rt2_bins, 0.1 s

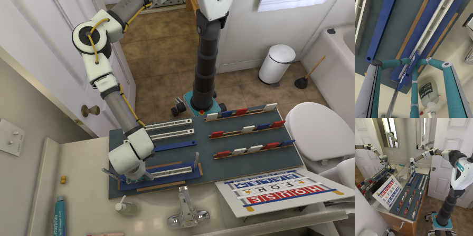R 502 -605 94, -2 2 -100, 96 -29 -2, 12, tips 0 -15 198, 8 8 197, -8 8 197. Base. Camera 737 -507 945, -45 16 -88, 42 90 -5

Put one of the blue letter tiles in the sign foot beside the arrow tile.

0 128 128 128 128 128 128 217 128 129 128 128 128 128 127 128 129 128 128 128
